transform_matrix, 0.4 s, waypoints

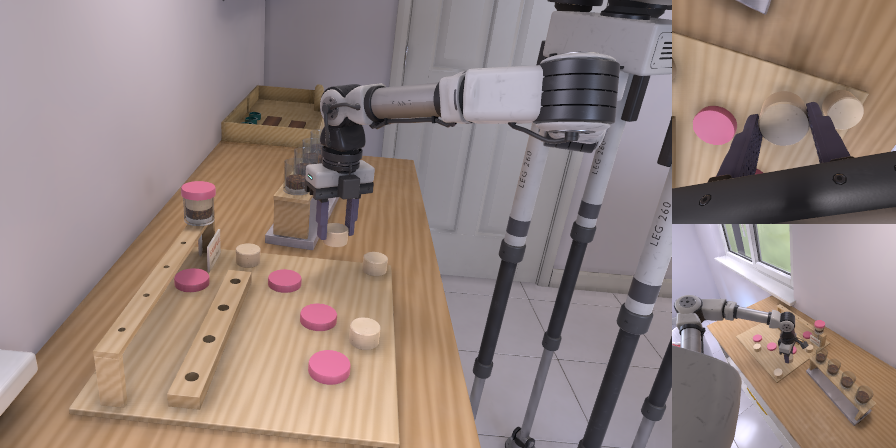R 635 -148 88, 0 0 -100, -99 10 0, 44. Base. Camera 1143 601 515, -51 -75 -42, -84 53 7
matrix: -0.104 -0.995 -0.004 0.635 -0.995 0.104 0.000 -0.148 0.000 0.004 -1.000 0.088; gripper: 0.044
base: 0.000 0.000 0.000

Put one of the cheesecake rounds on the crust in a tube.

matrix: -0.106 -0.994 -0.006 0.579 -0.994 0.106 0.001 -0.266 -0.001 0.006 -1.000 0.193; gripper: 0.037
